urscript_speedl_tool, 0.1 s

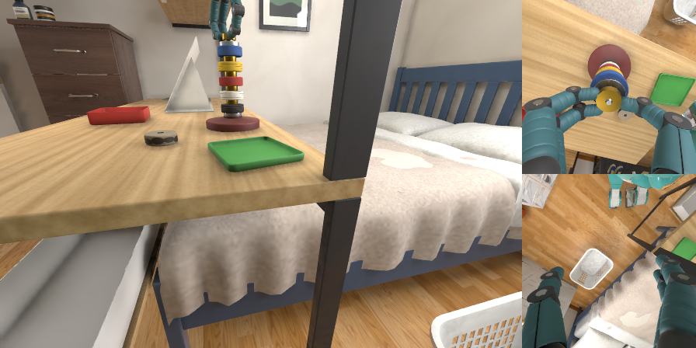R 270 -256 20, 0 100 0, -83 0 56, 126, tips 0 -75 146, 12 74 147, -12 74 147. L -77 -90 573, -1 100 0, 53 1 -85, 20, tips 0 21 129, 12 -19 130, -12 -14 129. Base. Head 34 23. Camera 107, 0 39 92, 100 0 0

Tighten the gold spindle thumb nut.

speedl(in_tool([0.000, 0.000, 0.000, 0.00, 0.00, 0.00]), a=5) # right
rq_move(0) # right
set_thumb([0.000, 0.000, 0.000]) # right
set_index([0.000, 0.000, 0.000]) # right
set_middle([0.000, 0.000, 0.000]) # right
speedl(in_tool([0.000, 0.000, 0.000, 0.00, 0.00, 0.00]), a=5) # left
rq_move(231) # left
set_thumb([0.000, 0.139, 0.083]) # left
set_index([0.000, -0.139, 0.075]) # left
set_middle([0.000, -0.101, 0.060]) # left
set_base([0.000, 0.000, 0.00])
set_head([0.00, 0.00])
